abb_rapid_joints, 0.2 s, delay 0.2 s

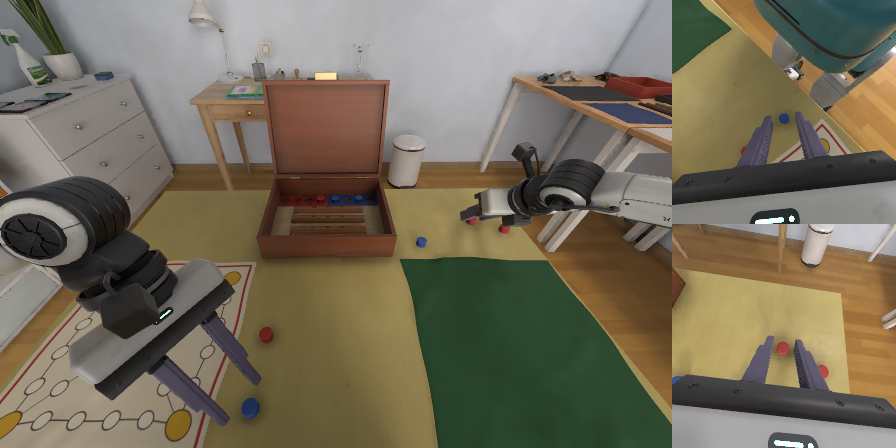R joints 100 59 -113 96 -118 44 51, 638 -346 25, 64 1 -76, 1 -100 -1, 36. L joints 76 60 -71 137 109 -83 -48, 249 127 61, -24 -35 -91, -82 57 0, 40. Torso joints 215. Base. Head 0 42. Camera 154 0 431, 74 0 -67, 0 -100 0
T_ROB_R: MoveAbsJ [99.7,59.4,-113.3,95.8,-117.5,44.1,51.0], vmax, fine, tool0;
T_ROB_R: g_MoveTo 36.2;
T_ROB_L: MoveAbsJ [76.3,59.7,-71.2,136.8,108.9,-82.9,-48.1], vmax, fine, tool0;
T_ROB_L: g_MoveTo 39.7;
Set_torso [215.1];
Set_base [0.0,0.0,0.0];
Set_head [0.0,41.9];

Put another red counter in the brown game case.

T_ROB_R: MoveAbsJ [99.5,59.3,-113.3,95.7,-117.7,44.0,51.1], vmax, fine, tool0;
T_ROB_R: g_MoveTo 0.2;
Set_base [-0.2,0.0,0.0];
